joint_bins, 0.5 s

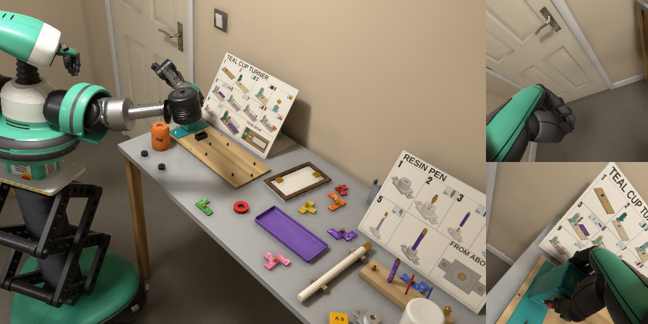R joints -39 106 48 120 62 -76 77, 498 -347 121, -3 -4 -100, 87 -49 -1, 49, tips 16 17 124, 21 81 126, 4 81 126, -12 81 122, -28 83 110. L joints 113 65 -89 130 72 -74 56, 461 152 184, 1 0 -100, -98 21 -1, 0, tips 14 -45 123, 21 -54 126, 4 -53 125, -13 -51 122, -27 -53 109. Torso joints 222. Base. Camera -964 -993 1068, 77 21 -61, 31 -95 6

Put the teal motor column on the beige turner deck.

128 128 128 128 128 128 128 188 128 110 129 128 142 128 128 139 128 128 138 128 129 136 126 128 128 128 128 128 128 128 0 128 128 128 128 128 128 128 128 128 128 128 128 128 128 128 128 128 128 128
